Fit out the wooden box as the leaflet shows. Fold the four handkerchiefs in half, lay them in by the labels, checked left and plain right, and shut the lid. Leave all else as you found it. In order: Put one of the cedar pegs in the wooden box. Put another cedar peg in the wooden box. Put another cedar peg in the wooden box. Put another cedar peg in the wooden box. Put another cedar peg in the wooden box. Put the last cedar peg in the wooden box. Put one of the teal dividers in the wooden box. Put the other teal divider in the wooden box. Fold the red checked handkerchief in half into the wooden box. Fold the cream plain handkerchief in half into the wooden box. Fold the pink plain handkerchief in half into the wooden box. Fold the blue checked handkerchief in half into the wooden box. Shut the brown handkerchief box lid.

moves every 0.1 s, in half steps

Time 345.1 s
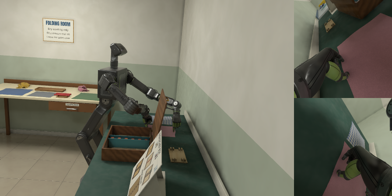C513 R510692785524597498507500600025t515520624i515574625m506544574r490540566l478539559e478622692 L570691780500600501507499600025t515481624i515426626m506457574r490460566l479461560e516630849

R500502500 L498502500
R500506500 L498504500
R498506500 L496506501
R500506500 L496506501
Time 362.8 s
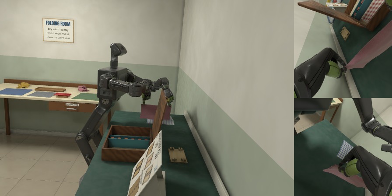C513 R500639785500600501500499600000t514532625i518545624m506545564r490543557l479542552e481590688 L556638782540592500500500600000t513462623i517449624m507455563r490457556l478459551e515617873

L485492499500500498500 B455487500
B447484499
B443483499
B445484499
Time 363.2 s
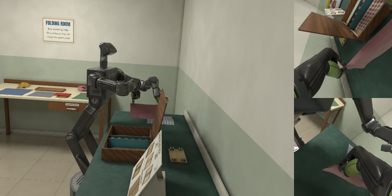C513 R475638783501600501500499600000t514532625i518545624m506545564r490543557l479542552e458589686 L531636781541591500500500600000t513462623i517449624m507455563r490457556l478459551e493617872

L506502499 B451486500
B460488500
B473492500
B488496499
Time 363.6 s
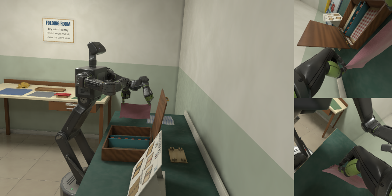C513 R456638782501600501500499600000t514532625i518545624m506545564r490543557l479542552e440590685 L512637779541591500500500600000t513462623i517449624m507455563r490457556l478459551e475617870

B497493500
B500481501
B499467502
B497459503
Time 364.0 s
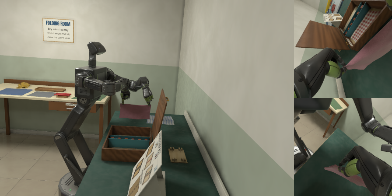C513 R456639777500600500499500600000t514532625i518545624m506545564r490543557l479542552e437590678 L513638775540592499500501600000t513462623i517449624m507455563r490457556l478459551e472617863

B496461502
B497471501
B499487501
B501494501
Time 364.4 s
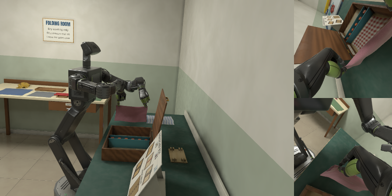C513 R450638760501600502499498600000t514532625i518545624m506545564r490543557l479542552e434590666 L506636758541591501500499600000t513462623i517449624m507455563r490457556l478459551e467617852

B503490500
B505478500
B507467500
B508458500
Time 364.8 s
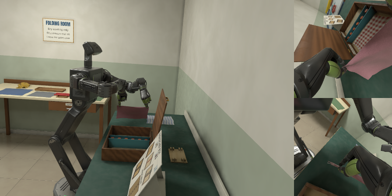C513 R451638757500600500499500600000t514532625i518545624m506545564r490543557l479542552e434590657 L508637755540592499499501600000t513462623i517449624m507455563r490457556l478459551e468617843

B509450499
B511445500
B512441501
B512439501
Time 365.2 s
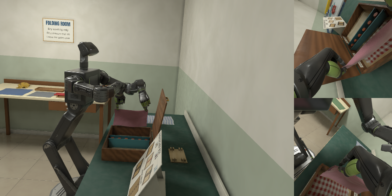C513 R450638731500600501499499600000t514532625i518545624m506545564r490543557l479542552e434590634 L507637729541591500499500600000t513462623i517449624m507455563r490457556l478459551e467617820

B512438500
B513438499
B512439499
B511441500
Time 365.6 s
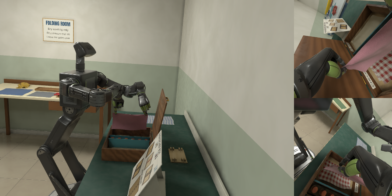C513 R450638703500600501499499600000t514532625i518545624m506545564r490543557l479542552e433590607 L506637701540591500500500600000t513462623i517449624m507455563r490457556l478459551e467617792

B511446500
B510453500
B508461500
B506469501
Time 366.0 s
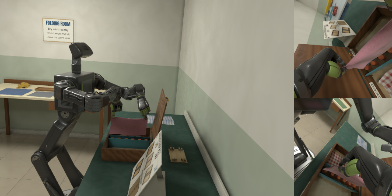C513 R449638681500600501499499600000t514532625i518545624m506545564r490543557l479542552e433590585 L506637679540591501500500600000t513462623i517449624m507455563r490457556l478459551e466617771

B504477500
B503487500
hold
hold
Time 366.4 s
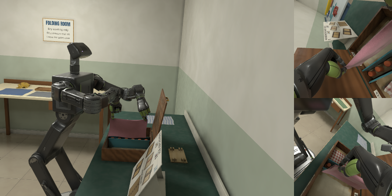C513 R449638675500600501499499600000t514532625i518545624m506545564r490543557l479542552e433590579 L505637673541591500499500600000t513462623i517449624m507455563r490457556l478459551e466617764

hold
hold
hold
hold
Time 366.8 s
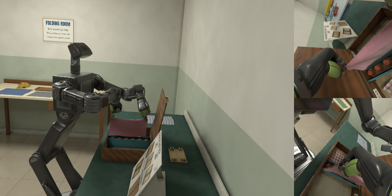C513 R449638676500600500499500600000t514532625i518545624m506545564r490543557l479542552e433590579 L506637674540591500499500600000t513462623i517449624m507455563r490457556l478459551e466617764

hold
hold
hold
hold
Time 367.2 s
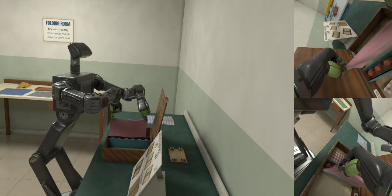C513 R449638676500600501499499600000t514532625i518545624m506545564r490543557l479542552e433590579 L506637674540591500499500600000t513462623i517449624m507455563r490457556l478459551e466617764

hold
hold
hold
hold
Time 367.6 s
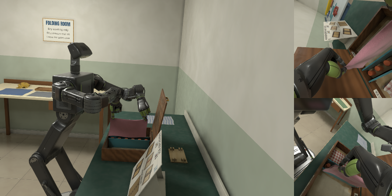C513 R449638676500600501499499600000t514532625i518545624m506545564r490543557l479542552e433590579 L506637674540591500499500600000t513462623i517449624m507455563r490457556l478459551e466617764

hold
hold
R499506496 L497506497500500498500
R498514490 L498514492499500496500
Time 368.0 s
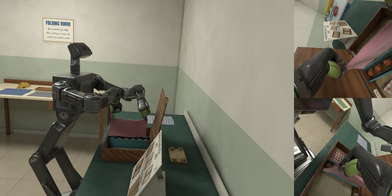C513 R450639676500600501499499600000t514532625i518545624m506545564r490543557l479542552e433590579 L506638674541591500499500600000t513462623i517449624m507455563r490457556l478459551e466618764

R499522486 L497524488501500496500
R501526485498500500500 L499528488501498496500
R500530490 L498530492
R499532494 L498532498500500498500
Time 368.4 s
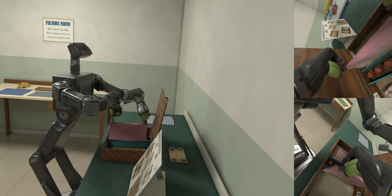C513 R450645673500600500499500600000t514532625i518545624m506545564r490543557l479542552e431593577 L506644671543590501499500600000t513462623i517449624m507455563r490457556l478459551e465621763

R498534500 L498532502
R497534507 L499532506
R498532511 L498532509
R498530511 L498530511
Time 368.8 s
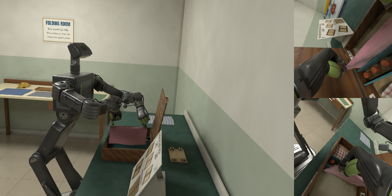C513 R450652674500600500499500600000t514532625i518545624m506545564r490543557l479542552e431598578 L506651672544590501499500600000t513462623i517449624m507455563r490457556l478459551e463624765

R498524509 L498524509
R497516505 L497516507
R498506502
L498500500
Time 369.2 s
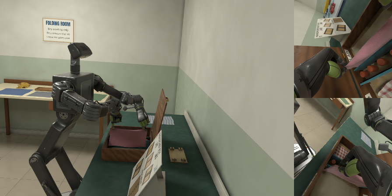C513 R450656675500600500499500600000t514532625i518545624m506545564r490543557l479542552e432600579 L506655674544590501499500600000t513462623i517449624m507455563r490457556l478459551e461626766

hold
hold
hold
hold
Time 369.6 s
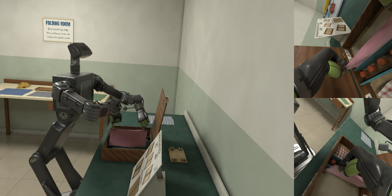C513 R450656675500600500499500600000t514532625i518545624m506545564r490543557l479542552e432600579 L506655674544590501499500600000t513462623i517449624m507455563r490457556l478459551e461626766

R497508497 L497506497500500498500
R496518491 L496516491
R497526484 L497526484500500498500
R498530480e487508488 L497528478
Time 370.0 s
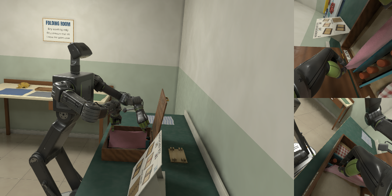C513 R450660673500600500499500600000t514532625i518545624m506545564r490543557l479542552e430602578 L506659672545589500499500600000t513462623i517449624m507455563r490457556l478459551e460628765

R499530476 L497530476500500498500
R498528474 L498528474
R498528474 L496528472
R498528474 L496528472
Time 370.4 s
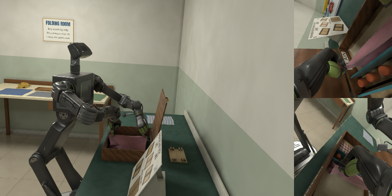C513 R450667668500600500499500600000t514532625i518545624m506545564r490543557l479542552e426604575 L506665666545589500499500600000t513462623i517449624m507455563r490457556l478459551e460631760

R498528472 L498526474
R496528472 L498526474
R498528474 L496526474
R498528474 L496526474
